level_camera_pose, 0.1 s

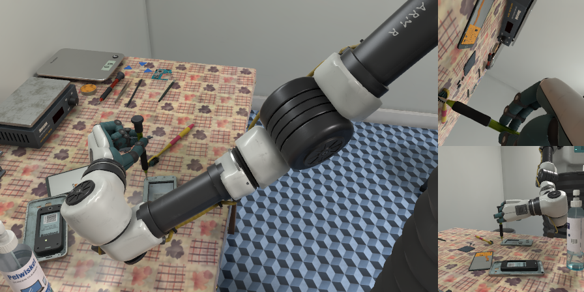R -147 458 554, 54 21 82, -83 -1 55, 4, tips 15 37 124, 24 57 125, 6 57 125, -10 37 58, -21 40 53. Camera 577, 1 65 76, 100 -1 0
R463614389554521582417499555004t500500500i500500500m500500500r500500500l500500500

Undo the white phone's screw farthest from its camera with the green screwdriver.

R463615389547521586413499549000t503527488i498487495m499485492
